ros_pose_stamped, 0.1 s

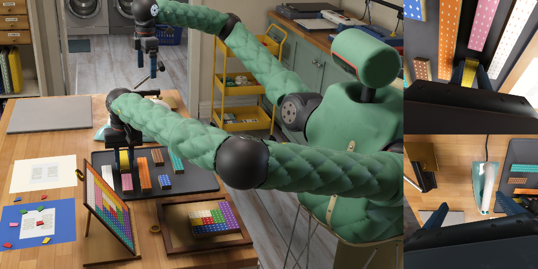R 527 -568 1135, 0 0 -100, 0 100 0, 110. L 701 -319 929, 0 0 -100, 97 -25 0, 28. Camera 1068 863 1669, -42 -78 -46, -89 46 3
right_pose: {position: {x: 0.5275, y: -0.5679, z: 1.1349}, orientation: {x: 0.000, y: -1.000, z: -0.001, w: 0.001}}
right_gripper: {position: 0.1100}
left_pose: {position: {x: 0.7013, y: -0.3187, z: 0.9293}, orientation: {x: -0.789, y: -0.614, z: 0.001, w: 0.001}}
left_gripper: {position: 0.0284}

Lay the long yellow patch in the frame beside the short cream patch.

right_pose: {position: {x: 0.5273, y: -0.5680, z: 1.1349}, orientation: {x: 0.000, y: -1.000, z: -0.001, w: 0.001}}
left_pose: {position: {x: 0.7006, y: -0.3148, z: 0.9452}, orientation: {x: -0.800, y: -0.600, z: 0.000, w: 0.002}}
left_gripper: {position: 0.0204}
